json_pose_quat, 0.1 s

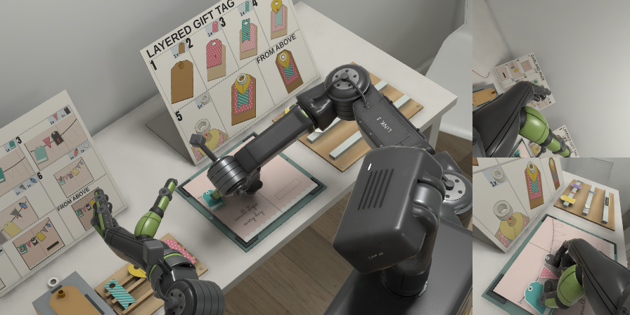R 520 -229 7, 41 7 -91, -17 -97 -15, 22, tips 17 21 106, 17 72 106, 6 43 74, -10 40 66, -22 39 59. L 416 130 456, 52 -86 5, -83 -48 27, 96, tips 15 12 123, 21 -106 124, 4 -106 125, -13 -107 122, -28 -104 102. Base. Camera -157 639 1389, 39 -52 -76, -84 -55 -5
{"right": {"position": [0.520, -0.229, 0.007], "rotation": [0.057, -0.972, 0.097, -0.204], "gripper": 0.022, "thumb": [0.017, 0.021, 0.106], "index": [0.017, 0.072, 0.106], "middle": [0.006, 0.043, 0.074], "ring": [-0.010, 0.040, 0.066], "little": [-0.022, 0.039, 0.059]}, "left": {"position": [0.416, 0.130, 0.456], "rotation": [0.441, 0.640, -0.252, 0.577], "gripper": 0.096, "thumb": [0.015, 0.012, 0.123], "index": [0.021, -0.106, 0.124], "middle": [0.004, -0.106, 0.125], "ring": [-0.013, -0.107, 0.122], "little": [-0.028, -0.104, 0.102]}, "base": [0.000, 0.000, 0.000]}

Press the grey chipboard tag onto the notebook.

{"right": {"position": [0.520, -0.233, 0.010], "rotation": [0.062, -0.972, 0.097, -0.203], "gripper": 0.029, "thumb": [0.017, 0.017, 0.107], "index": [0.015, 0.079, 0.109], "middle": [0.006, 0.044, 0.074], "little": [-0.021, 0.039, 0.059]}, "left": {"position": [0.417, 0.131, 0.456]}}
